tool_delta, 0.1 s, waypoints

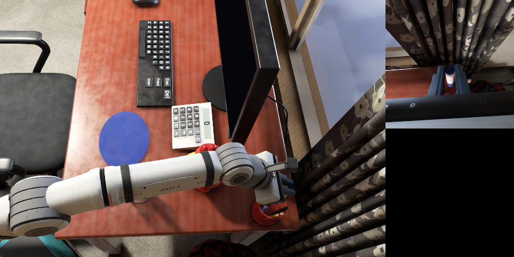R 277 758 240, 73 68 1, 4 -3 -100, 15. Camera 1752, 5 89 46, 100 -6 0

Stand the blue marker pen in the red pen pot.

R471498528504501502491
